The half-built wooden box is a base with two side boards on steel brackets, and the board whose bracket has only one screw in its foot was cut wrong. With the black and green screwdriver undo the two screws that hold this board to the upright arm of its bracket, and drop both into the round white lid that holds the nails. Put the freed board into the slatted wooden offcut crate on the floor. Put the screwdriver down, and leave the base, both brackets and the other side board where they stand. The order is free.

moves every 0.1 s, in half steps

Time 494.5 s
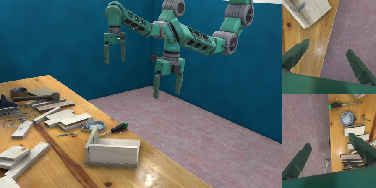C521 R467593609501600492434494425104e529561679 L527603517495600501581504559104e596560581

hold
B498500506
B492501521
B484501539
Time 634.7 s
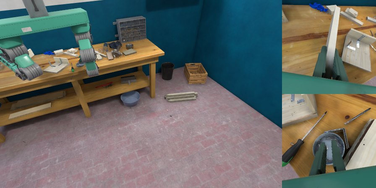C539 R309690644433571523532500595015e380663541 L189655607511557581599501486014e259643507

R496426530501486504500e494494515 L578492438e572522452
R486430553501476506500 L576492438e569530455
R482434568499470506500 L578496436e573520454
R479436576501468506500 L579496439e575512454
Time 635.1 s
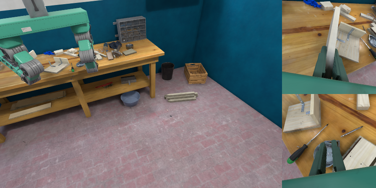C539 R306676653428568513519501598015e375661557 L205653594511557581599501486014e275648496

R480440572503468508500 L580496437
R483444564503470508500 L578496434498504498500
R490462541501480504500 L578494436
L578496436
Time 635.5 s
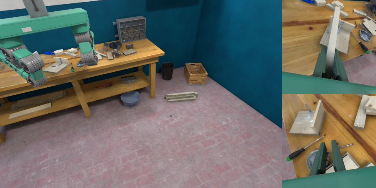C539 R303664665423564499498500600015e370657579 L221652581512557581599501485014e292647487

R498500500 L578496434
L576496438
L548498462
R500500502 L518500488
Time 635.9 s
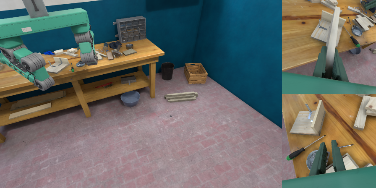C539 R303664665424564498498500600015e370656580 L236651570512557581599500485014e307650482

hold
hold
hold
hold
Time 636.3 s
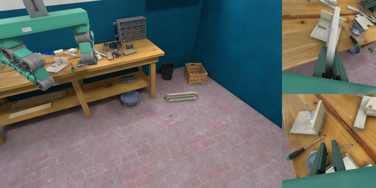C539 R302665665423564498498500600015e370657580 L236651570513558581599500484014e307651482

L500498500
B501496495
B503490487
B506483478
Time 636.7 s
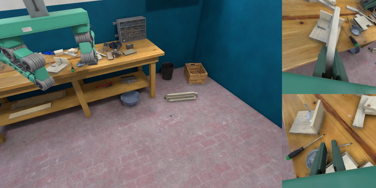C539 R306665667423564500500500600015e372657580 L237651572514558581598500483014e308651484

B508475469
B510468461
B512462453
B514457446
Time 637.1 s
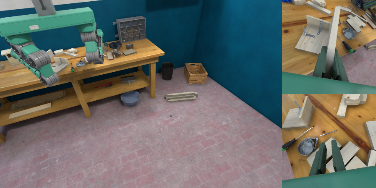C539 R332665679424564509511500599015e387657585 L253651593523558578596500471014e312651496

B515452440
B516447433
B517443429
B517441426
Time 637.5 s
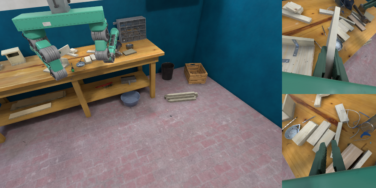C539 R379664692427564524531500595015e414657588 L284651623539558572588500453014e323651516

B517438422
B518437420
B518436421
B518437421
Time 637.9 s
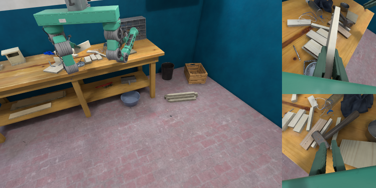C539 R438664694435564541553500585015e447657585 L330651650555558560574500433014e341651537

B518438422
B518439423
B517442428
B516446432
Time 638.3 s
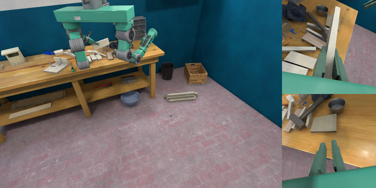C539 R493664682446564555571500570015e477657574 L378651665568558546556500417014e363651553

B515450437
B513455444
B512461451
B511467457
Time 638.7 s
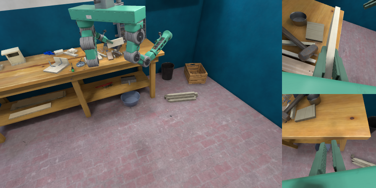C539 R533664665457564563583500556015e497657562 L416651668575558533541500409014e381651561

B509473466
B507480475
B505487484
B502494492
